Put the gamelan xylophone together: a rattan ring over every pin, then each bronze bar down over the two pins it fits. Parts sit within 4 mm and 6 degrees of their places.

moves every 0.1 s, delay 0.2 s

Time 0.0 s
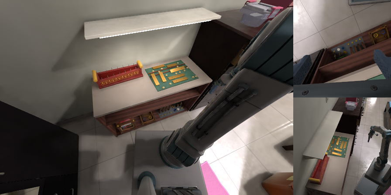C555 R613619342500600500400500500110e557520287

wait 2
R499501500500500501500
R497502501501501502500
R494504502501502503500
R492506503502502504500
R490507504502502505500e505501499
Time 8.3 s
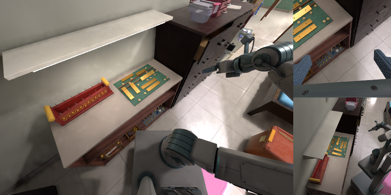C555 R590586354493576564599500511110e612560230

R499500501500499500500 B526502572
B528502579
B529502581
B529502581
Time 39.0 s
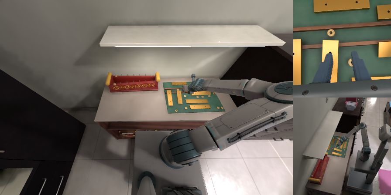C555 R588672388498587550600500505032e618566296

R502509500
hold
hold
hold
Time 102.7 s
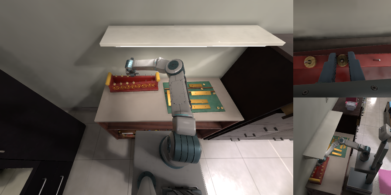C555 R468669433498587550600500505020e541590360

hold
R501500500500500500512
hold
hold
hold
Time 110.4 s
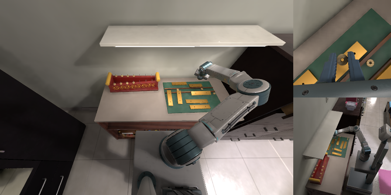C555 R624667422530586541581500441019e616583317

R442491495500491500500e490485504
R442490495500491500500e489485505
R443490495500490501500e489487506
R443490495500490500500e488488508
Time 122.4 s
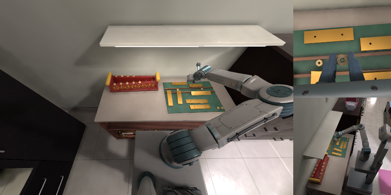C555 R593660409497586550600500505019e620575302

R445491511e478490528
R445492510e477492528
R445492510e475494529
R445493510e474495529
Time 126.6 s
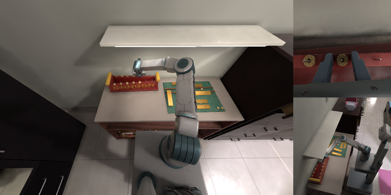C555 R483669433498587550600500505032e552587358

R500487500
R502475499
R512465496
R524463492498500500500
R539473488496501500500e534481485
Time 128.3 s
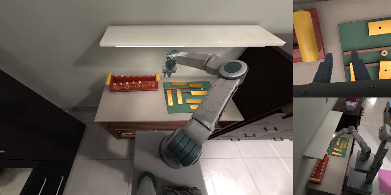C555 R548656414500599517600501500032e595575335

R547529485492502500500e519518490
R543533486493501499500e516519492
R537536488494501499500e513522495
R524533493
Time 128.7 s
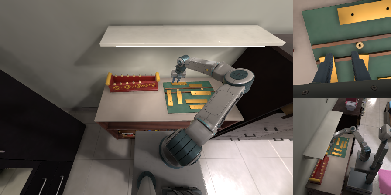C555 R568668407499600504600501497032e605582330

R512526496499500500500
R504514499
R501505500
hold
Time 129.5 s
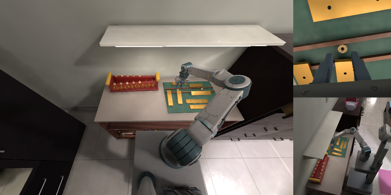C555 R577681405500600500600500497032e609590328

R500516498
R500514500
R500513500
R500508500
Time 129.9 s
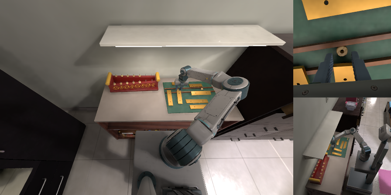C555 R578688403500600500600500497032e610593329

R500503500
hold
hold
R500500500500500500485
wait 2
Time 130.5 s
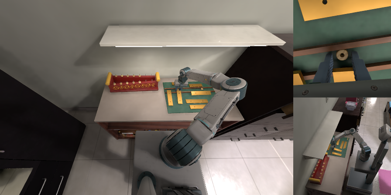C555 R577691403500600500600500497032e609595330

hold
R500500500500500500496
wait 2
R500488500
R499475500
R496462500e500480494
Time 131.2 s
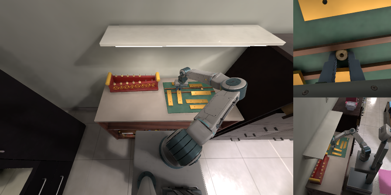C555 R577690403500600500600500497020e609595330

R490455500e497477495
R478455501e491476501
R466459502500499500500
R458466503500498500500
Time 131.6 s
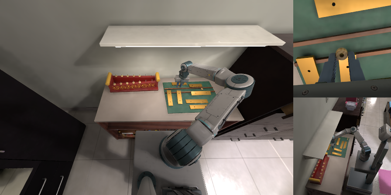C555 R575674403500600501600500497020e609587327

R454472503499498500500
R451477504499498500500
R450480504500498500500e477492517
R449484503500498501500
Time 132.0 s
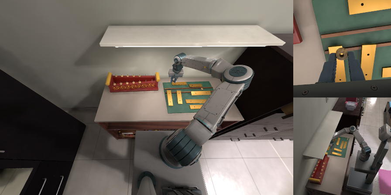C555 R557660404500600500600500499020e602578331

R448489503500498501500
R446495504500498500500
R446499504500498500500
R446500504e468505521
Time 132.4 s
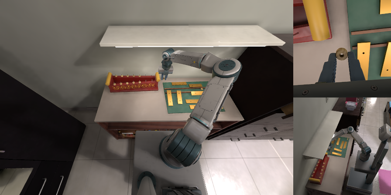C555 R535654406500600500600500502020e591575338

R446500504500498501500e467507520
R447503504e465507519
R452506503e466508517
R465511502501500500500e475509513
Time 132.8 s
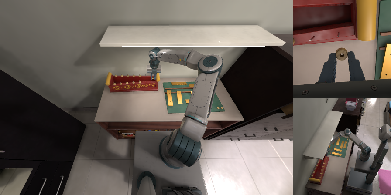C555 R512654407500600499600500505020e576576347

R480514501
R493510501
hold
R500500500
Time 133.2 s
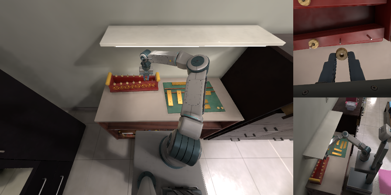C555 R499659408500600500600500505020e565579353

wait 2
R500503504
R500507508
R499512507
R499514504
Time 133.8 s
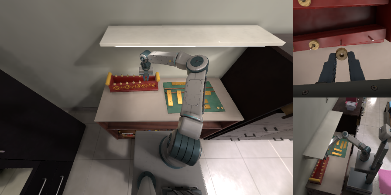C555 R499660408500600500600500505020e565580353

R500514501
R501514500
R500514500
R500512500
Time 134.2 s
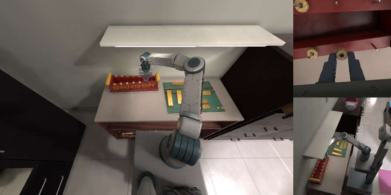C555 R499665410500600500600500505020e563584355

R500507500
hold
hold
R500500500500500500512
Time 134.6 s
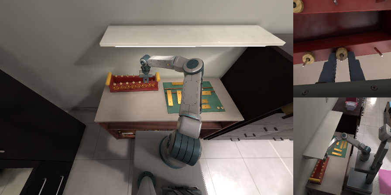C555 R499670410500600500600500505020e563586356

hold
hold
hold
R500498499
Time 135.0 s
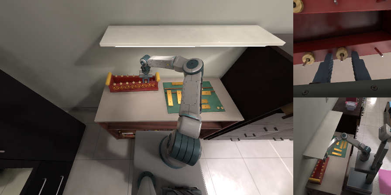C555 R498670410500600500600500505032e563586356

R500488499
R502476499
R511466497
R522463492500499500500e521479486
R537473487502498500500e534480480
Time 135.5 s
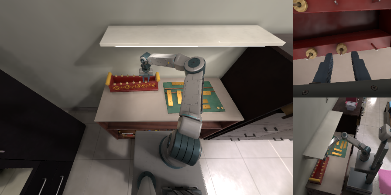C555 R499664410500600500600500505032e564583355

R547487483503496500500e543484475
R552496481503495500500
R552499481503494500500
R552500482504494500500
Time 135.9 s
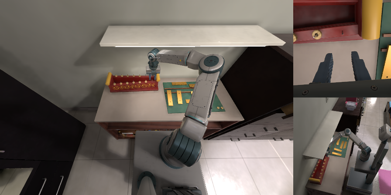C555 R515654404500600503600500509032e577575347

R552500482504494501500e542494464
R552501481505493501500e542498461
R552503481505493501500e540500459
R551504481505493501500e537501457
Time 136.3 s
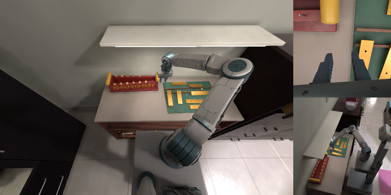C555 R538654397498600510598500518032e595570332

R551505481505493501500e535504456
R551506481505492501500e533507454
R551507482505492502500e531511453
R551508482506492502500e528514452
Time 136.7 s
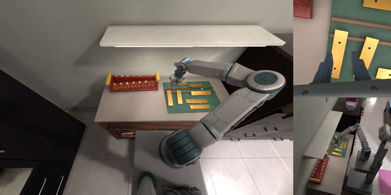C555 R560656389495598517596500529032e612571314

R551508481506492502500e526517450
R550508481505492502500e523520451
R550509481505492502500
R551509482505492502500
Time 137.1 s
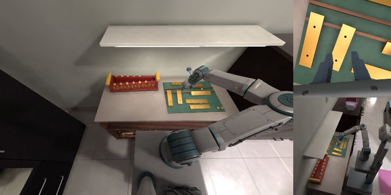C555 R581659381489596525592500540032e624577294

R551508482505492503500
R551508482505492503500e511531458
R550509481505492502500
R550509481504493502500
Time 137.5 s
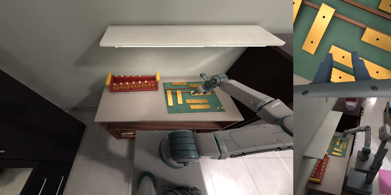C555 R603663374482594530586501550032e631586274

R550508482504493503500
R550508482504493503500e502529478
R551509481504493502500e501529482
R551509481503494502500
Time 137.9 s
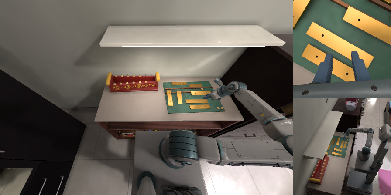C555 R624666366474590534580501559032e634599260

R550509482503495502500
R547514483502496502500
R542520485502496501500
R528523490
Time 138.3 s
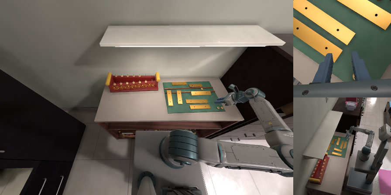C555 R646670359468587536575500566032e634609255

R514521495500499500500
R504513498
R501505500
hold
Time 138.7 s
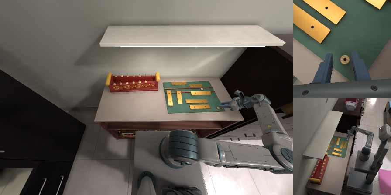C555 R656679355465586536573500568032e634616257

hold
R500507502
R501515503
R500518503
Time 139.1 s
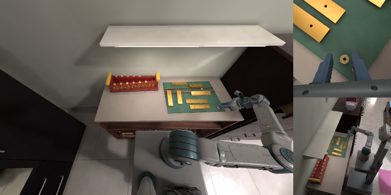C555 R656680355466587536573500568032e634617257

R500516502
R500514501
R500513500
R500508500
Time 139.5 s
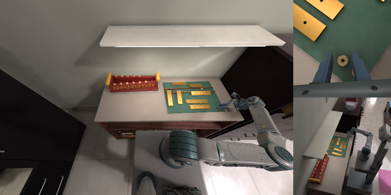C555 R656687356466587536573500568032e634621259

hold
hold
hold
R500500499500500500485
hold
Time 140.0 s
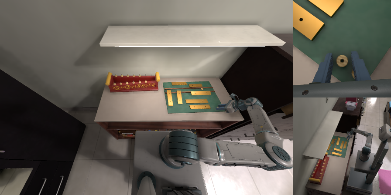C555 R656690356466587536573500568032e634622259

R500500500
hold
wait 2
R500487500
R498473501
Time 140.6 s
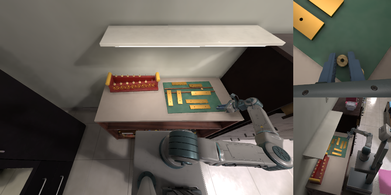C555 R657690356466587536573500568019e634622259

R492460504500501500500e501482495
R483456508500502500500
R469464515500503500500
R457477520500504500500
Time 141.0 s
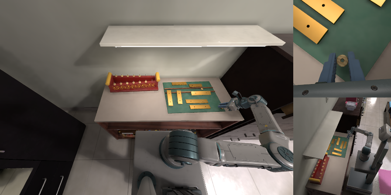C555 R655680357466587537574500568019e634618258

R450486524500505500500
R449490524500506500500
R449491524501506501500
R449491525501507501500e500485513
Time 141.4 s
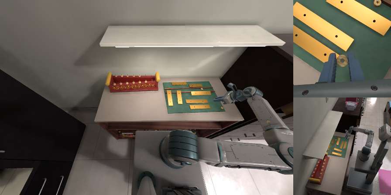C555 R639668364469587538577500563019e634609257

R449491525500507500500e500484517
R449491525500507500500e499481522
R448491524501507501500
R449491524501508501500
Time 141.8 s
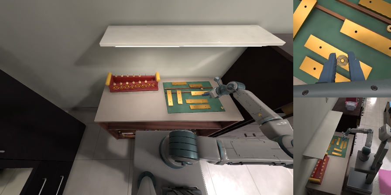C555 R617665374473587541583500555019e634602263

R449491524500508500500
R449491525500508500500e490474540
R449491524500508500500e488477541
R449491524500508501500e485478542
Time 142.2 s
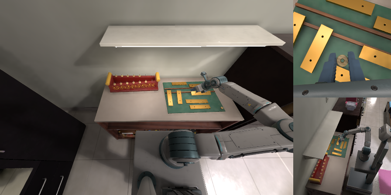C555 R595661384477587544589500546019e632590276

R449491524500509501500e482479544
R449491524500509500500e479483546
R449491524501508500500e477486546
R449492524501508500500e475490546
